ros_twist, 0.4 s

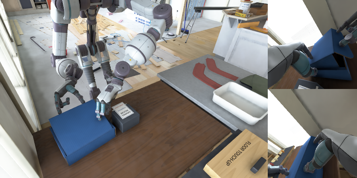R 587 -419 131, 93 5 -36, 5 -100 -1, 72, tips 23 -4 153, 21 121 155, 8 55 93. L 721 -297 111, 16 -26 -95, -50 81 -31, 27, tips 21 -25 153, 22 -90 155, 9 -54 93. Base. Camera 1277 -516 736, -64 47 -61, 58 82 3

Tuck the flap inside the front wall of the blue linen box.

right_twist: {linear: {x: -0.023, y: -0.001, z: 0.021}, angular: {x: 0.01, y: 0.08, z: 0.01}}
right_gripper: {position: 0.072}
right_thumb: {thumb_x: -0.004, thumb_y: -0.003, thumb_z: 0.003}
right_index: {index_x: 0.000, index_y: 0.000, index_z: 0.000}
right_middle: {middle_x: 0.000, middle_y: 0.000, middle_z: 0.000}
left_twist: {linear: {x: 0.014, y: 0.000, z: 0.001}, angular: {x: 0.00, y: 0.00, z: 0.00}}
left_gripper: {position: 0.026}
left_thumb: {thumb_x: 0.000, thumb_y: 0.000, thumb_z: 0.000}
left_index: {index_x: 0.000, index_y: -0.001, index_z: -0.003}
left_middle: {middle_x: 0.000, middle_y: 0.000, middle_z: 0.000}
cmd_vel: {linear: {x: 0.000, y: 0.000}, angular: {z: 0.000}}
